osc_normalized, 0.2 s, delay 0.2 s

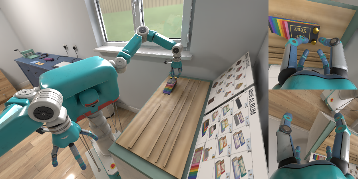R 456 -163 208, -1 -1 -100, 0 100 -1, 126, tips 0 -73 123, 72 0 123, 0 72 123, -72 0 123. L 246 663 92, 0 0 -100, -96 29 0, 41, tips 0 28 124, 26 0 123, 0 -27 124, -26 0 123. Base. Camera 814 -109 611, -70 44 -56, 60 79 -13

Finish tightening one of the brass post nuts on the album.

[0.000, 0.000, 0.000, 0.000, 0.000, 0.000, -1.00, 0.000, 0.000, 0.000, 0.000, 0.000, 0.000, 0.000, 0.000, 0.000, 0.000, 0.000, 0.000, 0.000, 0.000, 0.000, 0.000, 0.000, 0.000, 0.67, 0.000, -0.043, -0.019, -0.064, 0.000, -0.024, 0.000, 0.062, -0.024, 0.066, 0.000, -0.024, 0.000, 0.000, 0.000]
